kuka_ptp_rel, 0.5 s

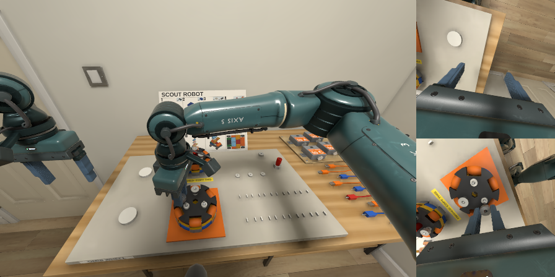R joints 106 8 -92 103 -75 86 -161, 346 48 111, 0 0 -100, -97 25 0, 22. L joints 109 71 -89 114 -77 104 -134, 385 323 158, 0 0 -100, -1 100 0, 90. Torso joints 296. Base. Head -4 32. Camera 119 -6 425, 84 -6 -53, -7 -100 0

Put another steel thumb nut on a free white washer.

R: PTP_REL {A1 -0.50, A2 1.42, A3 -0.46, A4 2.07, A5 -0.72, A6 -0.54, A7 0.56}
R: GRIP(13.3)
